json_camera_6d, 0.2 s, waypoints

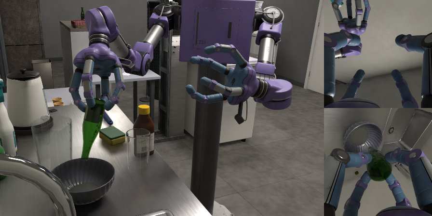R -181 -8 867, 2 94 -34, -18 -33 -93, 44, tips 0 -31 179, 32 0 179, -1 33 179, -32 0 179. L 109 -105 891, -92 -23 -32, 14 56 -81, 101, tips 0 60 179, 61 0 179, 0 -60 179, -61 0 179. Camera 522, 2 -94 -34
{"right": {"position": [-0.181, -0.008, 0.867], "rotation": [0.984, -0.082, -0.159, -0.177, -0.334, -0.926], "gripper": 0.044, "thumb": [0.000, -0.031, 0.179], "index": [0.032, 0.000, 0.179], "middle": [-0.001, 0.033, 0.179], "ring": [-0.032, 0.000, 0.179]}, "left": {"position": [0.109, -0.105, 0.891], "rotation": [-0.370, 0.792, 0.486, 0.138, 0.564, -0.814], "gripper": 0.101, "thumb": [0.000, 0.060, 0.179], "index": [0.061, 0.000, 0.179], "middle": [0.000, -0.060, 0.179], "ring": [-0.061, 0.000, 0.179]}}

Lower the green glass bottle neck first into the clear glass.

{"right": {"position": [-0.181, -0.012, 0.860], "rotation": [0.970, -0.097, -0.223, -0.242, -0.308, -0.920], "gripper": 0.029, "thumb": [0.000, -0.019, 0.173], "index": [0.014, 0.000, 0.171], "middle": [0.001, 0.016, 0.171], "ring": [-0.015, 0.001, 0.172]}, "left": {"position": [0.109, -0.105, 0.891], "rotation": [-0.370, 0.792, 0.486, 0.138, 0.564, -0.814], "gripper": 0.101, "thumb": [0.000, 0.060, 0.179], "index": [0.061, 0.000, 0.179], "middle": [0.000, -0.060, 0.179], "ring": [-0.061, 0.000, 0.179]}}
